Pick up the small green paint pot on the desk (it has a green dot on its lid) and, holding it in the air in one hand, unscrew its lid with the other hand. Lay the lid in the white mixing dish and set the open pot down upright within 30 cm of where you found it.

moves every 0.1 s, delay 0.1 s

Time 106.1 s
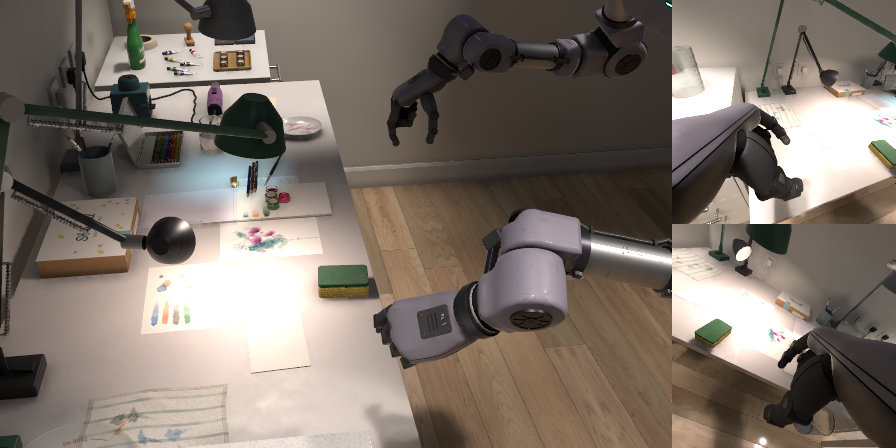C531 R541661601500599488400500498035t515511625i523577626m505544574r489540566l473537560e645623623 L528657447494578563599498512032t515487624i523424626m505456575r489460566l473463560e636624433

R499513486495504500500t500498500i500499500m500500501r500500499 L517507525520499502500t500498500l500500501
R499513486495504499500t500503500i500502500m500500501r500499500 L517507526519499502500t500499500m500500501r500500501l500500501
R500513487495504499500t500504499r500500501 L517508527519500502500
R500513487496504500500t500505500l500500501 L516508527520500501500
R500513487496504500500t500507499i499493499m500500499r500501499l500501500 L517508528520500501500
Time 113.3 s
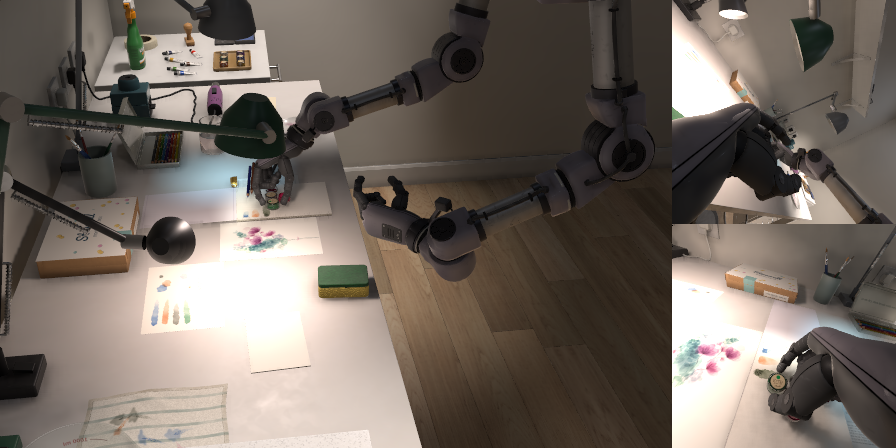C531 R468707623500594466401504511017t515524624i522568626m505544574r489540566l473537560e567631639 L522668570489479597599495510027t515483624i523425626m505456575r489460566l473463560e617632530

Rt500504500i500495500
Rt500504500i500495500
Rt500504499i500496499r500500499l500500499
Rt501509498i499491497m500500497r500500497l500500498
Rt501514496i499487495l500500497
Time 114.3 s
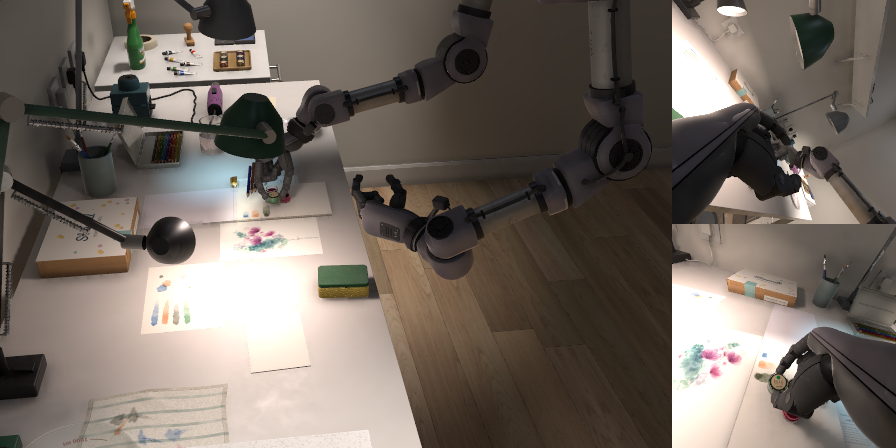C531 R468701623500594466401503510012t513527624i522564626m505544569r489540561l473537555e569632639 L521669572489479597599495510027t515483624i523425626m505456575r489460566l473463560e616632531

R519460496497488503500 L494502514
R523461494495484503500t504514496i499486495m500500497r500501497l500501498 L493502515
R525466494494482504500 L491501516
R526471493494481504500 L491501517
R528475492495481504500m500501498r500501499l500501498 L492502517
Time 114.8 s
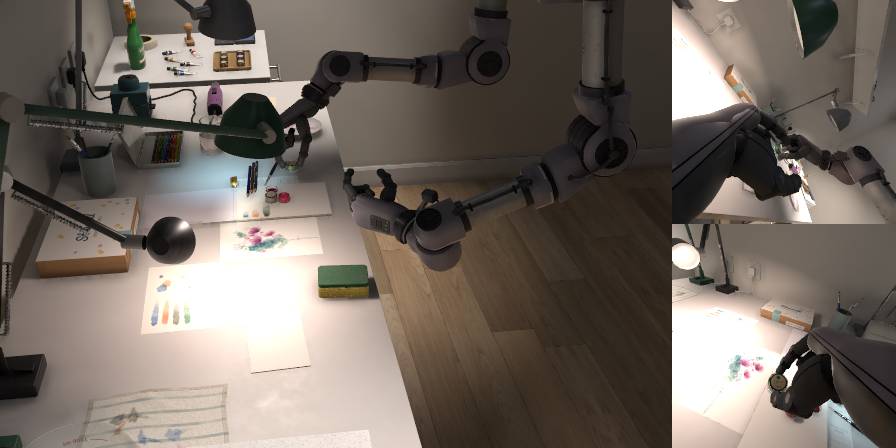C531 R480681620503591459401496483012t514527624i522564626m505544565r488541557l473538553e582634641 L517669580489479597599495510027t515483624i523425626m505456575r489460566l473463560e613633538

R529477491495482504500 L492502516
R530479490494481504500 L492502515
R531481489494481504500 L493501514
R534483486494482504500 L495501512
R536485482494483504500 L495501510
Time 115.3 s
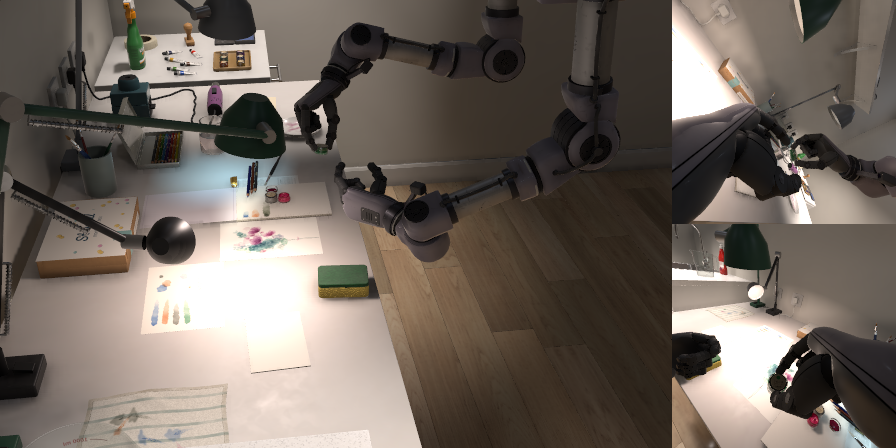C531 R496668615511588454413485452012t514527624i522564625m505545563r488542556l472539551e591634647 L513670588489479597599495510027t515483624i523425626m505456575r489460566l473463560e609634545

R532489480495485503500 L496501509
R525493481496488502500 L496501508
R514497488 L497501504
R505499495 L499500501
R500500499
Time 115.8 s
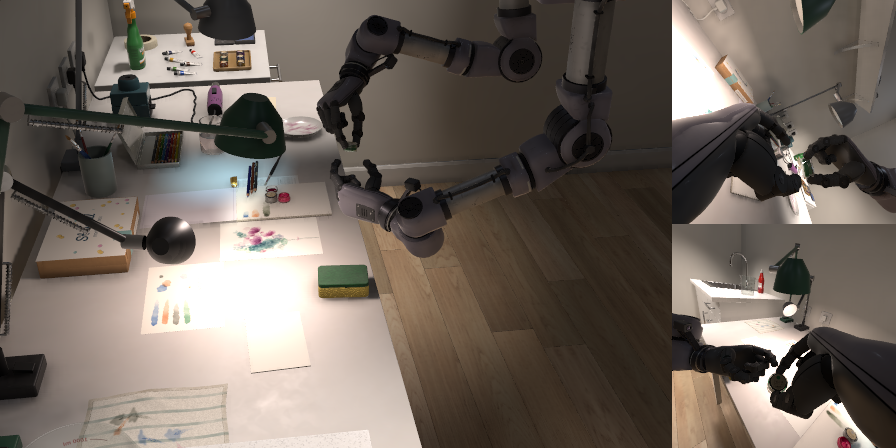C531 R510664606516586451425478437012t514527624i522564625m505545563r488542556l472539551e599633643 L511671592489479597599495510027t515483624i523425626m505456575r489460566l473463560e606634548

hold
L500500502
L499498513
L499495525
L499495527
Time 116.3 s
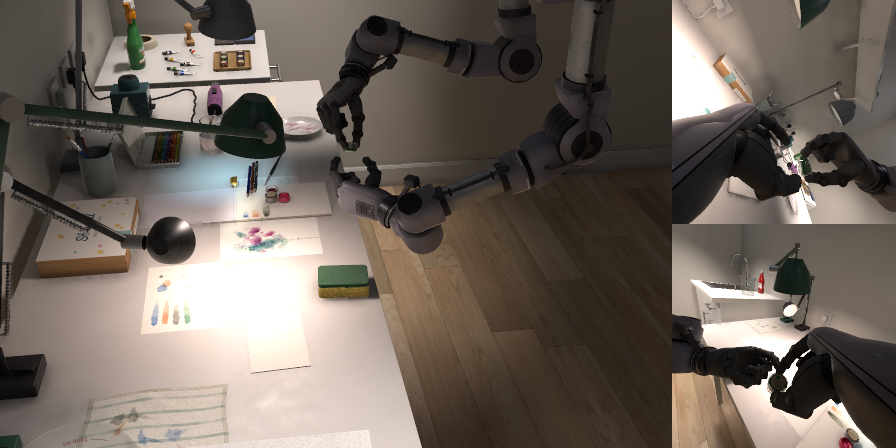C531 R510664606516586451425478437012t514527624i522564625m505545563r488542556l472539551e599633643 L511670596489479597599495510027t515483624i523425626m505456575r489460566l473463560e606634550

L499496521
L499497511
hold
hold
Rt505515496r500501499l500501500
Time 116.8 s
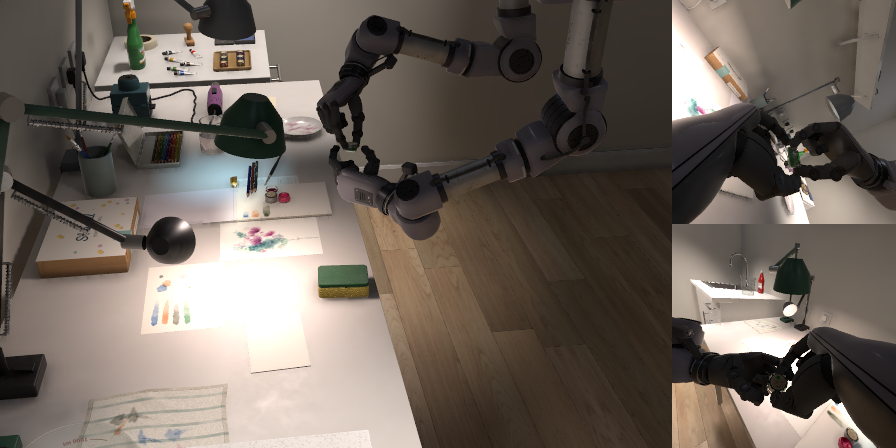C531 R509664606516586451425478437012t514527624i522564625m505545563r488542556l472539551e599633643 L511669603489479597599495510027t515483624i523425626m505456575r489460566l473463560e607633558

Rt505518495i499483494r500501500 Lt500498500i500502500
Rt505527490i498474488 Lt500495500i500505500
Rt504531488i497471486
Lt500496500i500505500
Ri498471486 Lt500497500i500505500
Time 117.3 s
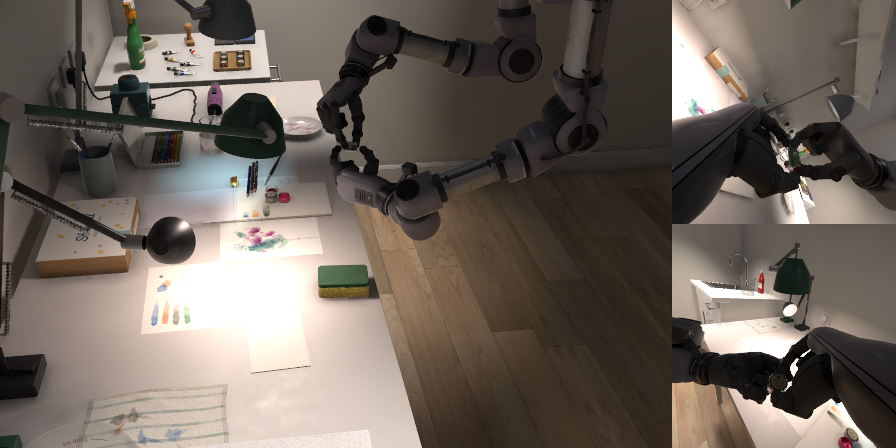C531 R509664606516586451425478437011t514528624i522563625m505545563r488543556l472540551e599633643 L511669603489479597599495510020t515478624i523429626m505456575r489460566l473463560e607633557

Rt507530489 Lt500497500i500505500
Lt500497500i500505500
Lt500497500i500499500
Lt499496500
Rt508531488r500500499
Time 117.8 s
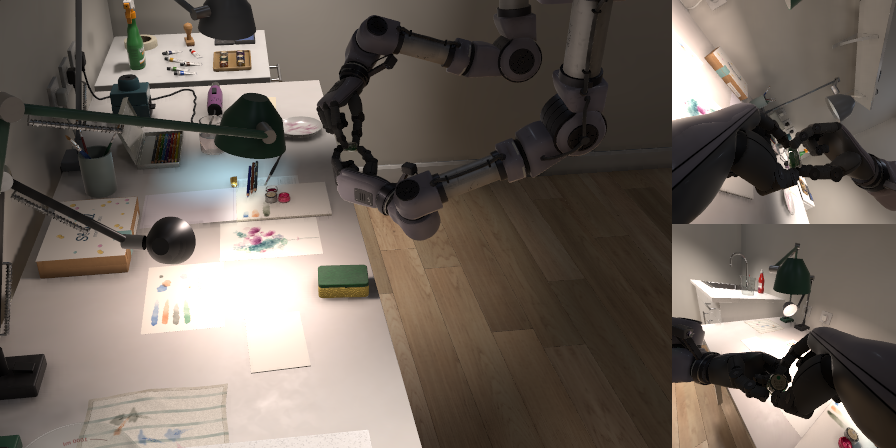C531 R510664606516586451425478437011t513528624i522563625m505545563r488543556l472540551e599633643 L511669603489479597599495510015t515474624i522432626m505456575r489460566l473463560e607633557

Lt500496500
Lt501500500i500503499
Lt501489497i499514496m500500498r500500499l500500499
Lt502478493i498524492m500500497r500500497l500500497
R500500500500498500500 L500500500500501499500t503470488i498529488m500500497
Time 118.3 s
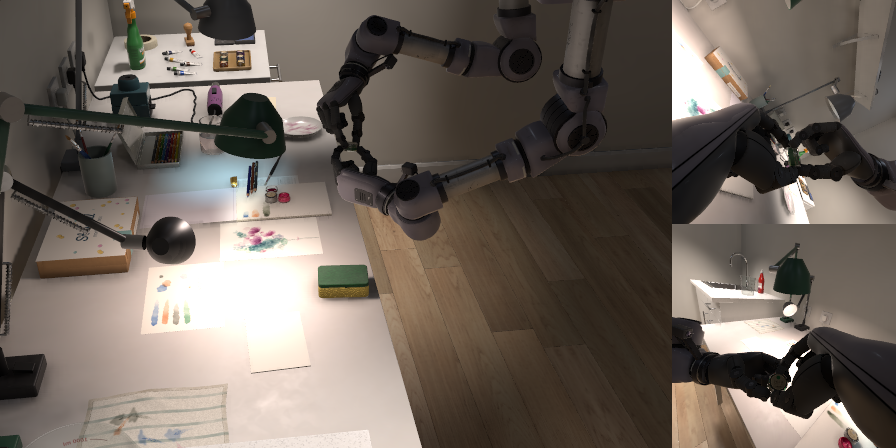C531 R509664606516586451425478437012t514528624i522563625m505545563r488543555l472540551e599633643 L511669603489479597599495510012t515472624i522433625m505456574r489460566l473463559e607633557

R500499500501493502500 L499501500499508497500m500500497r500500497
R499499500501488504500 L498501500498514496500t506470488m500500497r500500497l500500498
R498498499501486504500 L496500499498517495500i498528488m500500497l500500498
R498498499501485504500 L497501499498518495500m500500497r500500497l500500498
R499498499501485504500 L497501500498519495500m500500497l500500498
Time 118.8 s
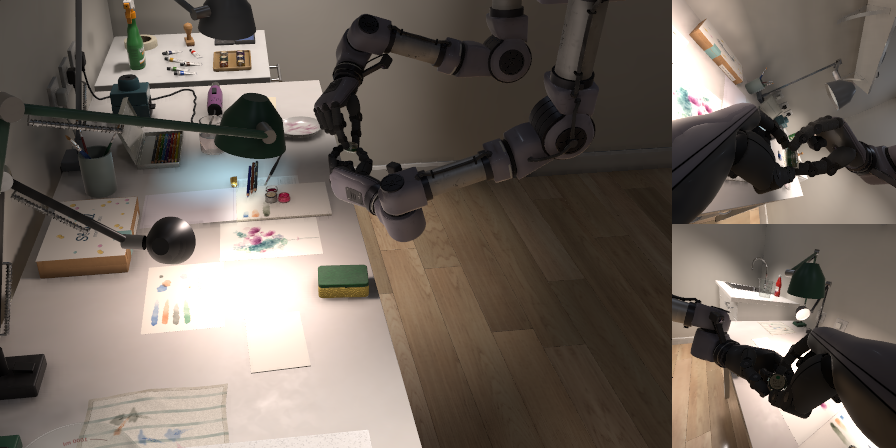C531 R509664606520587456438476425012t517527624i522563625m505545563r488543555l472540551e594634645 L510668604508481598599489490010t512471624i522435625m505456569r489460561l473463555e601634556

R499498499502485504500 L497501500498519495500m500500497r500499497l500499498
R499498499502485504500 L497501500498518495500
R499499498501485504500 L498501500497518495500m500500497r500499498l500499498
R500499499501486504500 L498501501497518495500
R499498499501485504500 L497501501498519494500m500499498r500499498l500499498
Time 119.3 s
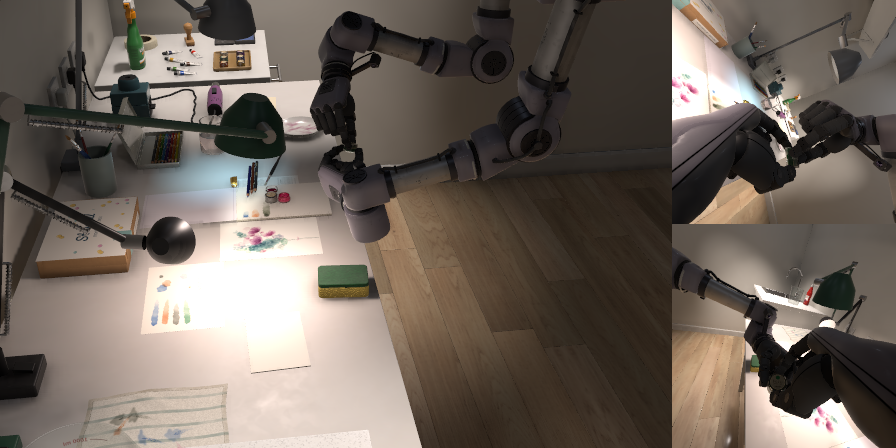C531 R509664606524590465464474410012t515527624i522563625m505545563r488543555l472540551e585634646 L510669603539483591588479458009t513470624i522435625m505456564r488458557l473461552e586633552

R499498498501485504500 L497500501498518495500
R499498498502485504500 L497500501498518495500
R500498499502486504500 L498501502498518495500
R500498499501487504500 L498501502498517496500
R500499499500492502500 L499501501499511498500
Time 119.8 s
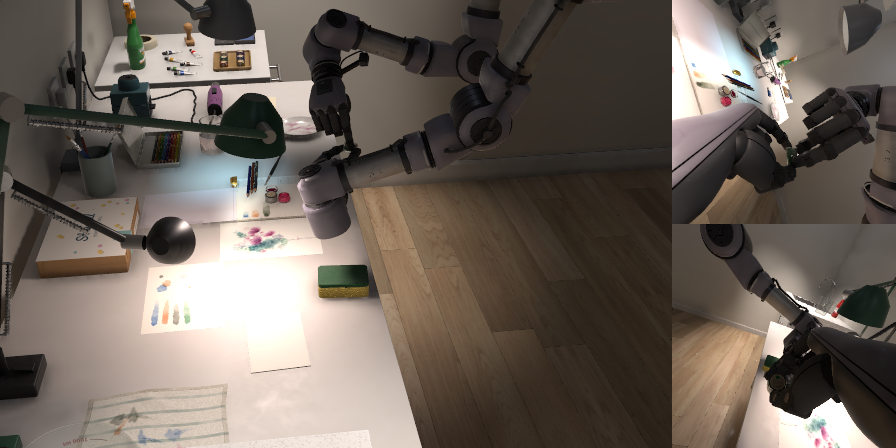C531 R509664605525593474491475403012t516527624i522563625m505545563r488543555l472540551e576633642 L510668604564480574567469433010t513470624i522435625m505455563r488458556l472461551e565627551

R500499499500497500500
L502501500499501500500
hold
Rt504531488
Rt502524492i498478491 Lt507473490i498527489r500499500l500499500
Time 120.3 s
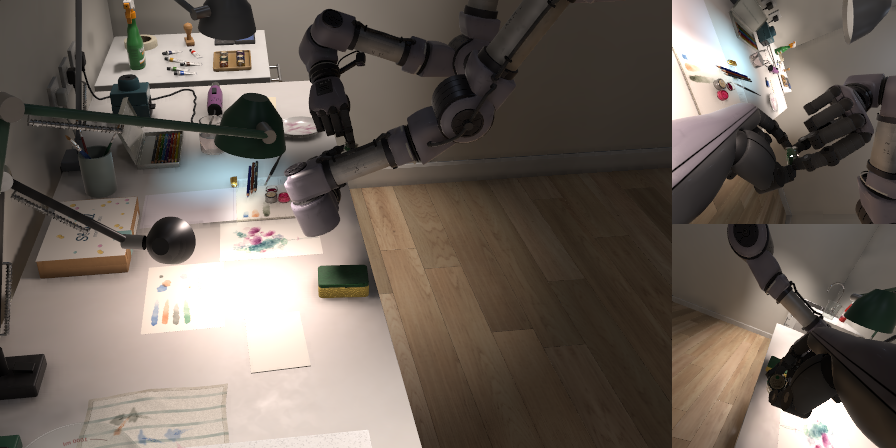C531 R509664605525594475496475403012t517527624i522563625m505545563r488543555l472540551e574633641 L510669603569479569562468429010t513470624i522435625m505455563r488458556l472461551e557623551

Rt501508498i500492498 Lt507476492i498524491
Rt501500500i500501500 Lt506479493i498522492
Rt500499500 L500500501t505480493i498520492
Ri500501500 Lt504481494i498519493
Rt500500499i500501500 Lt504482494
